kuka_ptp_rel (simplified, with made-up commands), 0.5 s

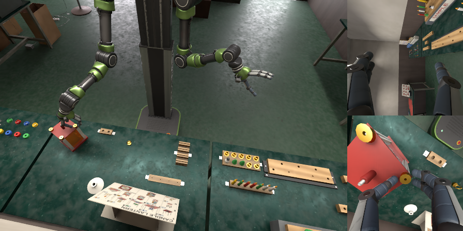R joints 17 13 76 -28 -61 -132, 556 -416 186, -2 1 -100, -53 85 2, 29, tips 0 -24 145, 12 22 147, -12 22 147. L joints 60 -5 132 0 -85 0, 339 664 512, 49 86 -14, -8 -12 -99, 126, tips 0 75 145, 12 -74 147, -12 -74 147. Torso joints 832. Base. Camera 1081 280 1176, -58 -6 -81, -14 99 3

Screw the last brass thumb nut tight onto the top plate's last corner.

R: PTP_REL {A1 0.34, A2 -0.33, A3 0.35, A4 1.86, A5 1.27, A6 -3.65}
R: GRIP(29.2)
